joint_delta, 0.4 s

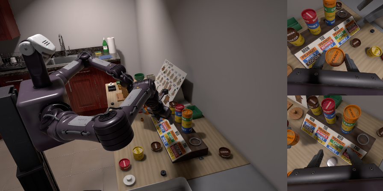R joints 122 61 -115 112 -60 1 -62, 556 -222 180, 47 21 -86, 41 -91 0, 71. L joints 109 32 -107 103 -40 4 -74, 549 -42 162, 31 -56 -77, -87 -49 0, 55. Torso joints 698. Base. Camera 112 -890 735, 40 80 -45, 88 -48 -7

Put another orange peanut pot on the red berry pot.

R516583469610479531398500 L504357525296454510566494 B500500500
